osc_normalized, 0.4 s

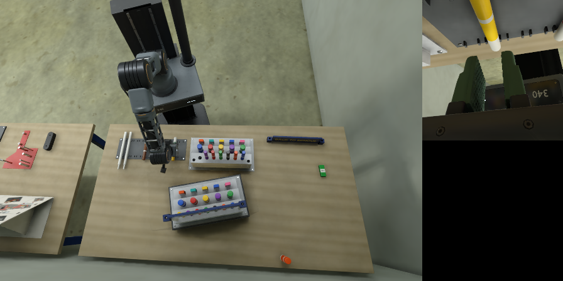R 397 -33 931, -53 17 -83, -31 -95 0, 22. Base. Camera 834 122 1934, -38 4 -92, 26 96 -6

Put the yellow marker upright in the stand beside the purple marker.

[-0.003, -0.006, -0.179, 0.000, 0.000, 0.000, 0.54, 0.000, 0.000, 0.000]
